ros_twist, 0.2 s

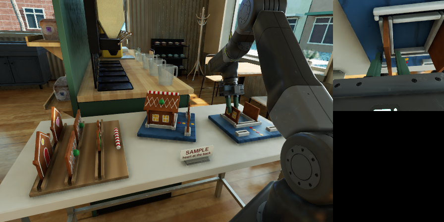R 481 -376 81, -40 16 -90, -35 -94 -1, 27. Base. Camera 44 390 429, 71 -57 -41, -61 -79 4

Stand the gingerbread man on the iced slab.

twist: {linear: {x: -0.002, y: 0.003, z: 0.113}, angular: {x: 0.00, y: 0.00, z: 0.00}}
gripper: {position: 0.027}
cmd_vel: {linear: {x: 0.000, y: 0.000}, angular: {z: 0.00}}
